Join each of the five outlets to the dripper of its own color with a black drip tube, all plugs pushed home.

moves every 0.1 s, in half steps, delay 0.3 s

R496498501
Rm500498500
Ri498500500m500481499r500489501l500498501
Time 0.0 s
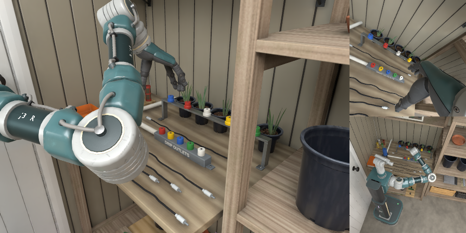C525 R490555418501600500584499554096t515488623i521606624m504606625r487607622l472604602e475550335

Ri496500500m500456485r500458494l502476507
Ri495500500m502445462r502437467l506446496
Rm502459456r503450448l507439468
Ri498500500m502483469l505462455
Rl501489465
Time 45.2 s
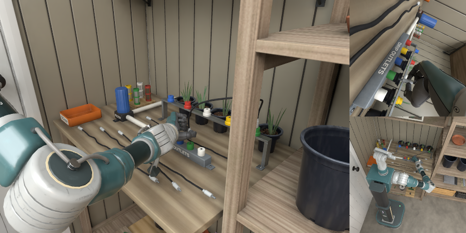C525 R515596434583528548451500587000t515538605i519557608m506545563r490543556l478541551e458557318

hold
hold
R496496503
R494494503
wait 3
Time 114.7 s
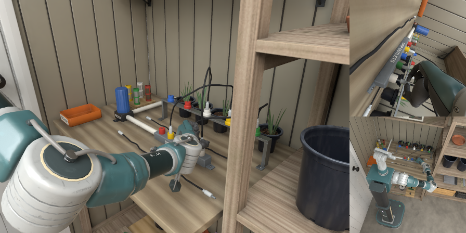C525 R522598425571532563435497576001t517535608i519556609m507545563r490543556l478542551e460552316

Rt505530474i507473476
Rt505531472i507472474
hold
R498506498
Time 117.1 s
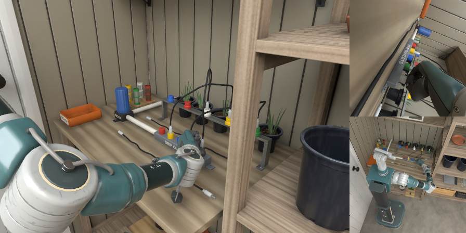C525 R523605422571531563435496576000t519556593i520547606m507544564r490542557l478542552e458556317

Rt499488513i500502500r499501498
Rt498487513i499503501m500500503r500499502l501498502
Rt499488512i500502500m500499507r500498506l501497505
Rm500499508r500498507l501497506
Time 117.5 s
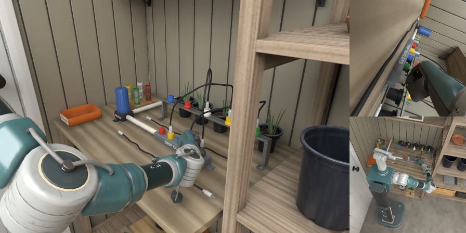C525 R523605422571531563435496576000t519555593i520548607m507545561r490543555l478543550e458556317

Rt499489512i500501500m499499507r500499505l501499505
Rr500499503
hold
Rm500500502r500500501l500500501
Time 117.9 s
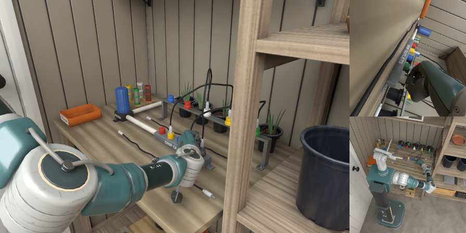C525 R523605422571531563435496576000t519554594i520548607m507544566r490541559l478540554e458556317

Rr500500501
Rm500500502r500500502
Ri500501500l500500501
hold
Rm500501502
hold
Rt498489512
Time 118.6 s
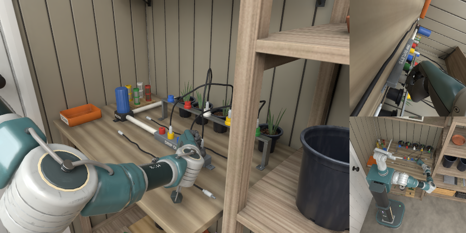C525 R523605421571531563435496576000t519554594i520548608m506543571r490541564l478540557e458556317

hold
Ri499502499l501499501
Rr500500501
hold
Rt499489511i500501499
Rr500500499l500500499
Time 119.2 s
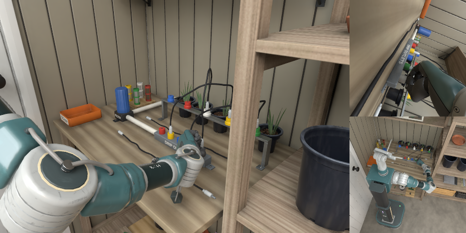C525 R523605421571531563435496576000t519554595i519549608m506544572r490541564l479539559e458556317

hold
Rm500500501
Rm501500500
Rm501500500
Rm499500500
Rm499500500
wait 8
R497498505t499488511i500502499
R495494505500500498500t499484512i499507500m500500501r500500501l500500501
R493484507501500496500t499480511i499512500m500500502
R489476510503500491500t498479511i498514500r500500502l500500501
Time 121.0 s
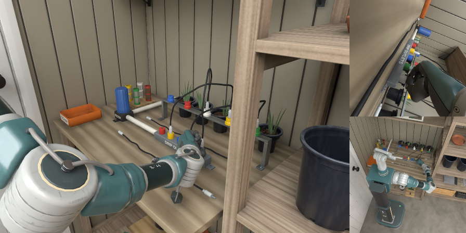C525 R523605421571531563435496576000t519554595i520549608m506543572r490540564l479539558e458556317

R490470512503500491500m500500502
R493474509501500492500t499490504
R497480509
R501488508501500496500
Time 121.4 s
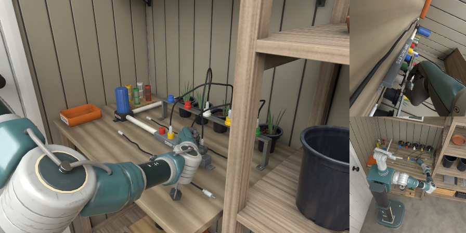C525 R522602423572528563434498575000t518537604i518561608m506543573r490540566l478539559e457555316

R504492510
R506496509
hold
R501498504
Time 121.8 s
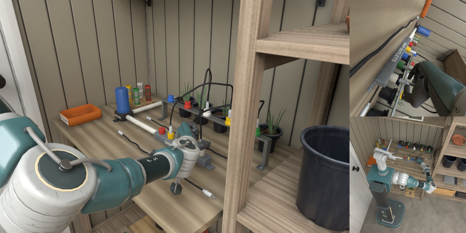C525 R522598425573525563434500576007t517531606i518563608m506543574r490540566l478539559e458555315

hold
hold
hold
R495498497t501505500i501495500
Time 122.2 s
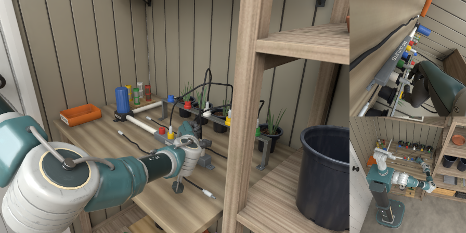C525 R523598426573525563434500576007t517531606i518563608m506543574r490540566l478539559e458555317

R493498493
R493498493t500504500i500495500
Ri500495500
Ri501495500
Rt500502500i501495500
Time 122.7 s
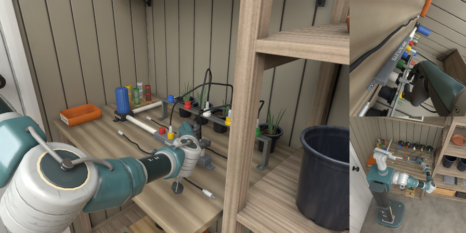C525 R523598425573525563435500576001t518535606i519559608m506543574r490540566l478539559e458555316

Rt501503498i501495497r500500499
Rt502515491i503485489m500500497r500500497l500501498
Rt503524483i505477482l501500497
Rt504525482i506476481m500500497r500500497l501501497
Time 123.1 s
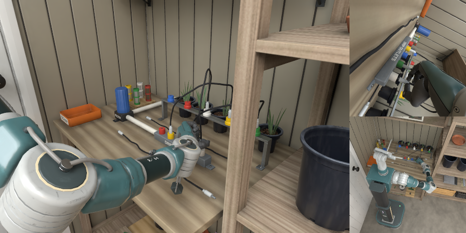C525 R522598425573525563434500576000t517536607i519555609m506543574r490540566l478539559e458555316

R496498501t504525482m500500497r500500497l501501498
Rm500500497r500500497l501501498
Ri506477481m500500497r500500497l500500498
Rt505528478i507474478m500500497r500500497l500500498
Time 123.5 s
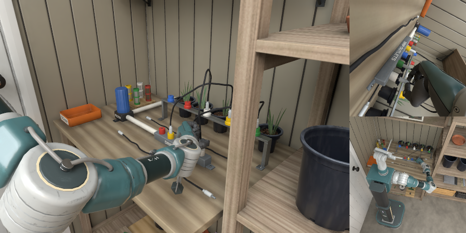C525 R523598425573525563434500576000t517537606i519553607m506543571r490540563l479540556e458555316

R498502498t505530475i507472475m500500497l500500498
R500506498i508472474m500500497r500501497l500501498
R501512496t506530474m500500497l500501498
R501520494i508471473m500501498
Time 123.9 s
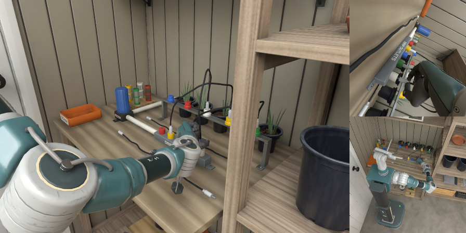C525 R523598425573525563434500576000t517538606i519554608m506543567r490540559l479540554e458555316

R501528492r499501499l500501499
R501532492
R502536489
R502540489t507527476m500501499r500502499
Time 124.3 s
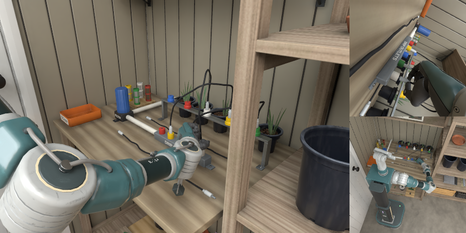C525 R523599424573524564434500575000t517540605i519556607m506544563r491541557l478541551e458556317

hold
hold
hold
hold
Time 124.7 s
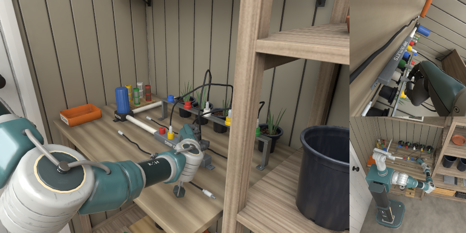C525 R524600424573524564434499575000t515542605i518558607m506545563r490543556l478542551e457557318

R494514501t507523480i508470477m500500501r500499501l500500501
R493500507t504511492i503483490m500499505r500498503
R493496507t502492500i500502499m500498510r500497505l501499504
R492496501t501485502i499510500m500500508r500498509l501498505
R487494492t501484503i498513501m500500506r500499507
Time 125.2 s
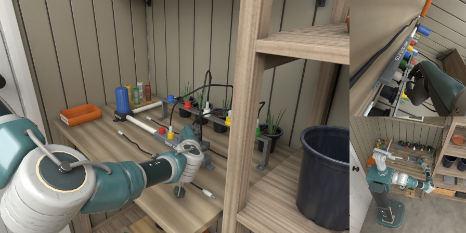C525 R524600424573525564434499576000t516542605i518558607m506545563r490543556l478542551e458557318

R475486482498500500500i498510501
R459472472493502507500t500497499i499503500m500499502r500500502l500500502
R447460470486504516500i500499500m500500501
R445466486483510521500t499502499l500500502
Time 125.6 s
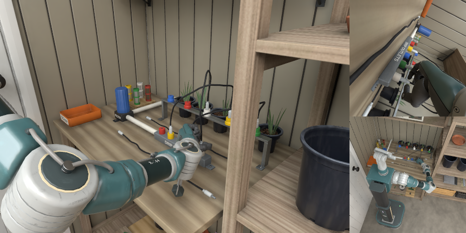C525 R523600424573526563435500576011t518529607i518565607m506544572r490540564l479540556e457556316

R451478510483518521500
R453486524485522521500l500499501
R454486530485524523500
R454488530486526525500
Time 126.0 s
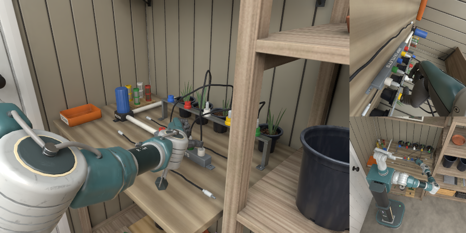C525 R514594419572537558437500578015t517525606i517568608m506544574r490540566l479540558e459543307

R452492532486528527500e537466541
R445494539485532531500e530492550
R440494546485536535500e530504560
R439492550488538536500
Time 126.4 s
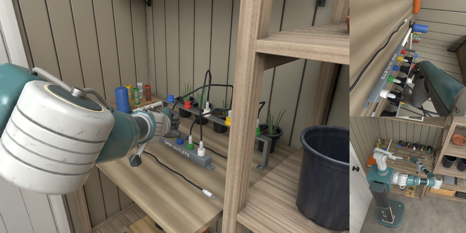C525 R505592424574554540452499588015t517526607i517568608m506544574r490540566l478539559e469530311

R439494550490540536500
R439494550493540535500
R441494552496540537500
R443496551500540536500
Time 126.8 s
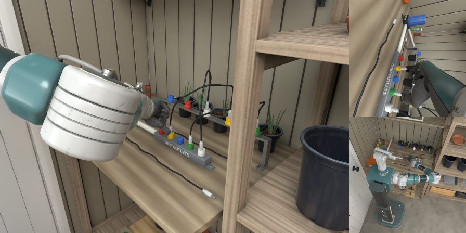C525 R494592432566573517476499597015t517526607i517568608m506544574r490540566l478539559e475531323

R443498551502540536500
R443500550504540536500e499528569
R443500550508540535500e494528566
R443504551510540535500e489532558
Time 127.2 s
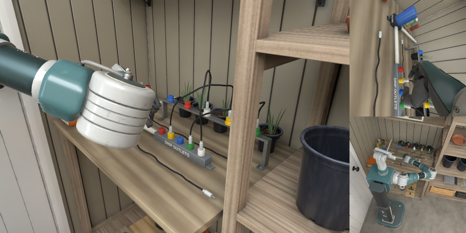C525 R481592442546589499505499600015t517526607i517568608m506544574r490540566l478539559e477537340

R443508550514540534500
R443512550516540534500
R443518550517540532500
R443530550519540531500
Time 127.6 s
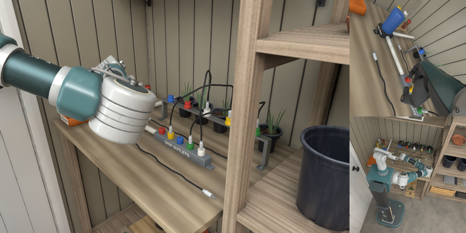C525 R469593452520598494533499594015t517526607i517568608m506544574r490540566l478539559e476543353

R443546550523540529500
R443570548524540527500e447570521
R448584543522536523500e442568515
R468578525514522514500e454548505
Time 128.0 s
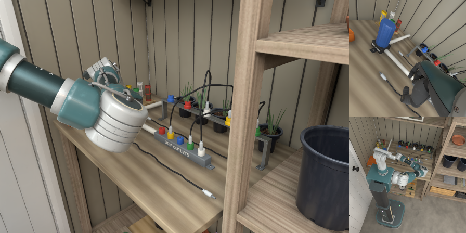C525 R457597463496600503559500581015t517526607i517568608m506544574r490540566l478539559e470553362

R487556508e475526498
R498530500
hold
R498500500
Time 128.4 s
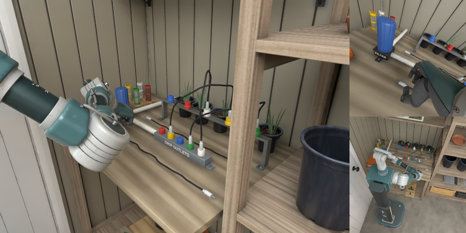C525 R447612471483597520576500565015t517526607i517568608m506544574r490540566l478539559e459566366

hold
hold
R498500500
hold
hold
R498500500
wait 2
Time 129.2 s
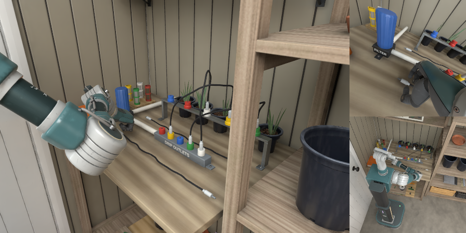C525 R447616471483596521576500565015t517526607i517568608m506544574r490540566l478539559e458568365

R498502500
R500504502
R501506504500502498500
R501508506
R499510504498504500500
R500510502
R498508502
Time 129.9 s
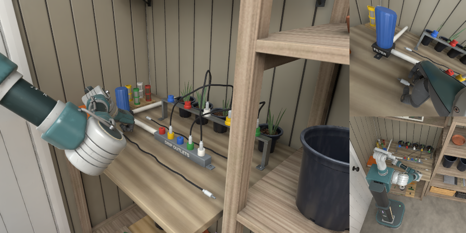C525 R448617472484596521576499565015t517526607i517568608m506544574r490540566l478539559e458568366

R498508502
R496510503
R498510500
R498510500
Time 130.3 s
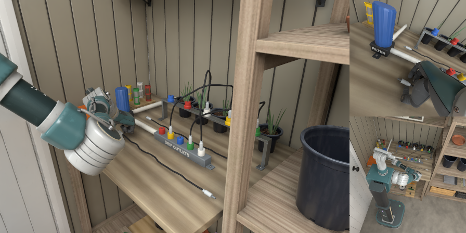C525 R448619472484597520578500563015t517526607i517568608m506544574r490540566l478539559e457569366

R498510500
R498500500
hold
hold
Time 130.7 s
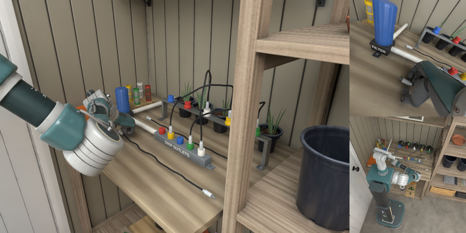C525 R448621473484597520577500563015t517526606i517568608m506544574r490540566l478539559e456569367

hold
hold
hold
Rt500502500i500497500
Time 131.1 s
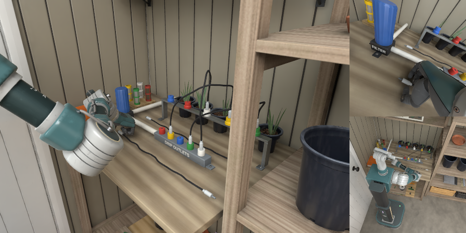C525 R448621473484597520577500563015t517526606i517568608m506544574r490540566l478539559e456569367

R498498498t500505500i500495500
hold
R498498500i501495500
Ri501495500
Rt501502500i501495500
Rt500502500i500495500
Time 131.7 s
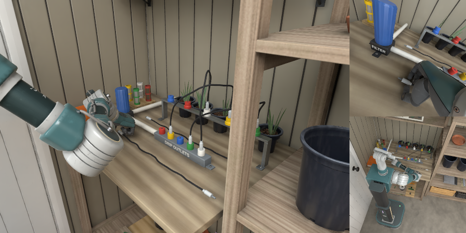C525 R448621472484597520577500563008t517530606i518563608m506544574r490540566l478539559e456569366

Rt500503500i500495500
Rt500503500i500495500
Rt501502498i501498498r500500499
Rt501507496i501493495m500500497r500500497l501500498
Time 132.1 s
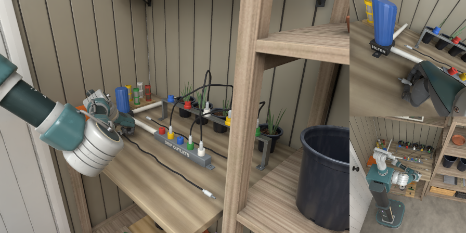C525 R448621473484597520577500563003t517533607i518557608m506544574r490540566l478539559e456569367

Rt502512493i503489492
Rt501512494m500500497r500500497l501501497
Rt501513494i502487493m500500497r500500497
Ri503487493m500500497r500500497l500500498
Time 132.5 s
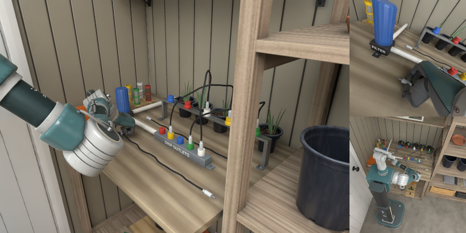C525 R448621473484597520577500563001t518534606i519556607m506544573r490540565l479539558e456569367

Rm500500497r500500497l500500498
Rt502513493m500500497r500500497l500500498
hold
Rm500500497r500501497l500501498
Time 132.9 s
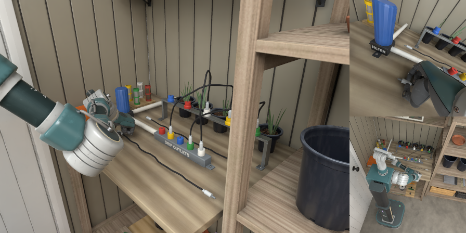C525 R448621473484597520577500563000t517535606i519555608m506544569r490540561l479540555e456569367

R498498500t502517491i503484489m500500497r500501498
R498496500t504525483i506477481m500501498
R498492500t505530477i507473475m500501499r499502499l500501499
R498486500t505530476i507472474m500501499
R498476500
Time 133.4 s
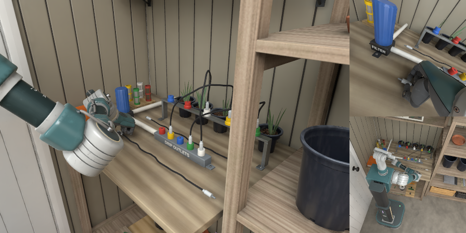C525 R448621473484597520577500563000t518535606i519555608m507544565r490540558l479541552e456569367

R498450498500500498500t504529477r500501499l500500499
R493422497497500496500i508471473
R479396495491496493500e526466526
R466380491484494486500e530456548
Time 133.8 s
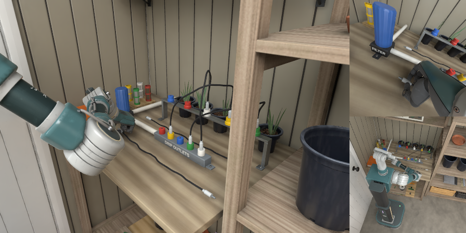C525 R448618473484597520577500563000t518537606i519556608m507545563r490542557l478542552e457569367

R456374489479492481500e524450565
R449374486476490479500e516448578
R447376486474488478500e510440590
R445376484474488476500e518408598
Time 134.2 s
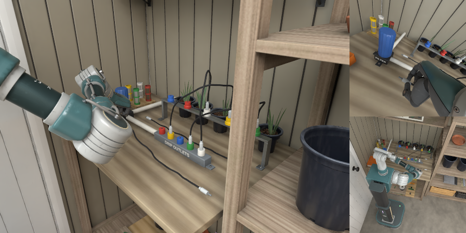C525 R445598471488598515576499565000t518538606i518557608m507545563r490543556l478542551e461563371

R445376484474488476500e523364604
R447378484474488474500e518332600
R457388487471488470500e508310586
R470396489471486468500e492304566
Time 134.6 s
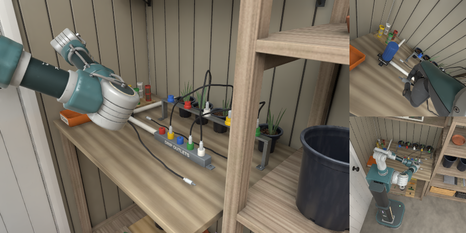C525 R436573468503600498571499570000t518538606i518557608m507545563r490543556l478542551e464550389

R489410496470484466500e482322541
R510426500470480464500e475346520
R540454510472476462500e478366499
R569482515473474460500e487400484
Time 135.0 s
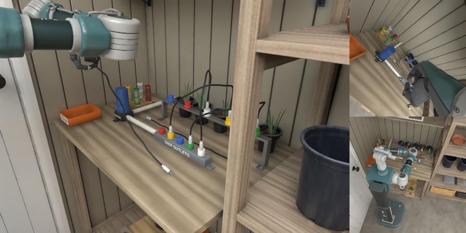C525 R428550465524595481565499576000t518538606i518557608m507545563r490543556l478542551e466513406

R595510521478474461500e502450477
R608532527482474464500e516490475
R614548529485474470500t504528478i508470472e523512476
R612556527489476471500e525518476
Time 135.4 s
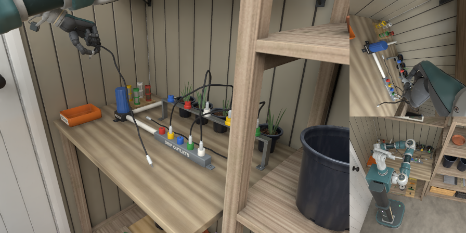C525 R437539466552580470551499586000t518538606i518557608m507545563r490543556l478542551e462485408

R610562527492478473500e523526480
R608562527494478473500e527546480
R610562527494478475500e534568472
R609564525496478474500e540596461
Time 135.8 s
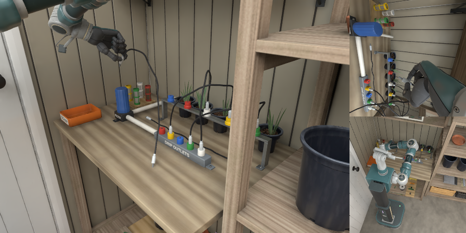C525 R461546471573562472536500593000t518538606i518557608m507545563r490543556l478542551e465485403

R609564525496480474500e533596464
R609566523498482472500e521576476
R609564521498484472500
R608566517498488476500
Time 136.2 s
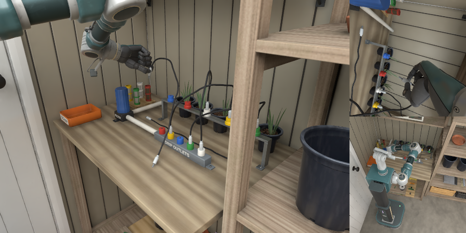C525 R485558477587546481522500598000t518538606i518557608m507545563r490543556l478542551e471497398

R587560511499494482500e498570498
R554550506500498490500e495562497
R522534501501498496500
R506514501
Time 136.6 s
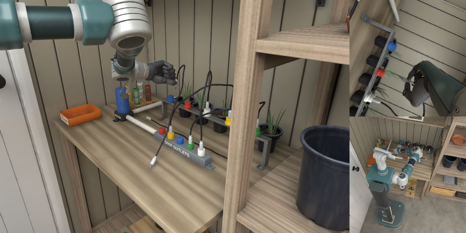C525 R508570482595528489512500599000t518538606i518557608m507545563r490543556l478542551e474511395

R498506500
hold
hold
hold
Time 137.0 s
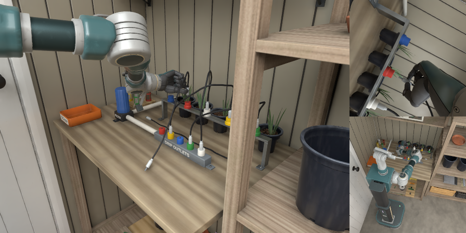C525 R516577482597523490511500599000t518538606i518557608m507545563r490543556l478542551e473519395

hold
hold
R496498499t504527479i508470471
hold
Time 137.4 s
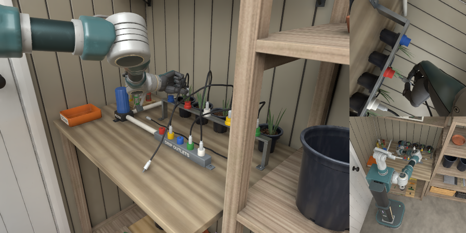C525 R516578482597523490510500599000t518538606i518557608m507545563r490543556l478542551e473519395

hold
R496500499500500498500
R496508499
R493520497500500498500e496526501
R496520499e496532499
